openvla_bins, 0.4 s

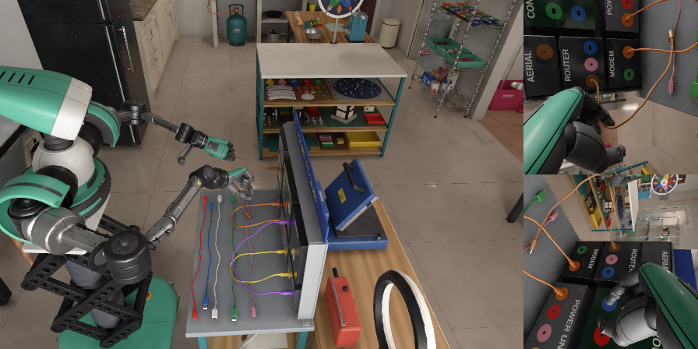R -40 67 1221, 68 63 39, 16 -64 75, 7, tips 15 31 123, 15 62 124, 6 44 73, -10 40 65, -21 39 59. L -138 -71 1472, 36 18 91, -85 -34 40, 16, tips 15 -25 125, 14 -68 126, 6 -44 74, -10 -40 67, -21 -39 60. Base. Camera 1840, 2 -78 -62

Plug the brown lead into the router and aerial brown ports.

124 135 192 136 154 177 22 128 127 129 128 129 129 128 128 128 128 128 129 128 128 128 128 128 128 128 128 128 40 128 128 128 128 129 128 128 128 128 128 128 128 128 128 128 128 128 128
